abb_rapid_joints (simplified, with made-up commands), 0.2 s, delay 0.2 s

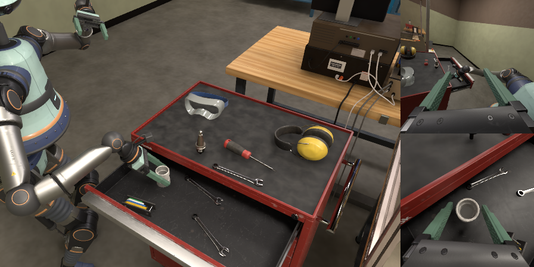R joints 16 57 -22 116 -143 68 36, 505 -330 39, 65 0 -76, 1 -100 1, 71. L joints 51 51 -15 136 -70 53 18, 320 53 405, 18 -98 -12, -91 -21 37, 80. Torso joints 351. Camera 461 -1133 868, 16 76 -63, 98 -21 0
T_ROB_R: MoveAbsJ [16.0,56.6,-22.1,115.8,-143.3,67.5,35.9], v10, fine, tool0;
T_ROB_R: g_MoveTo 70.5;
T_ROB_L: MoveAbsJ [51.1,50.5,-14.6,135.6,-69.9,53.4,17.7], v10, fine, tool0;
T_ROB_L: g_MoveTo 80.0;
Set_torso [351.4];

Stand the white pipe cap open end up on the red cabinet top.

T_ROB_R: g_MoveTo 12.4;
